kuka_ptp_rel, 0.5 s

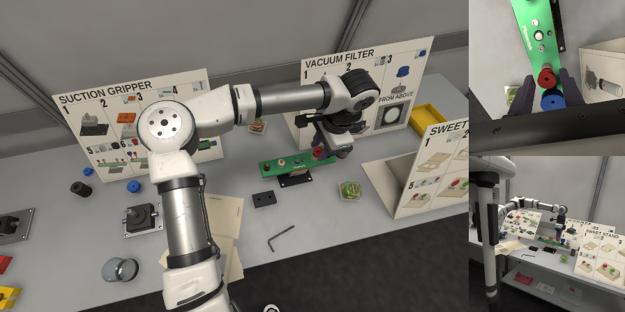R joints -8 105 90 101 75 87 -2, 611 -343 129, 0 1 -100, 100 1 0, 37. Torso joints 606. Base. Camera 354 -57 655, 49 -7 -87, -21 -98 -4

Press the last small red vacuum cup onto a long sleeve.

PTP_REL {A1 -4.01, A2 2.50, A3 -3.86, A4 1.17, A5 -3.16, A6 2.76, A7 1.89}
GRIP(43.8)
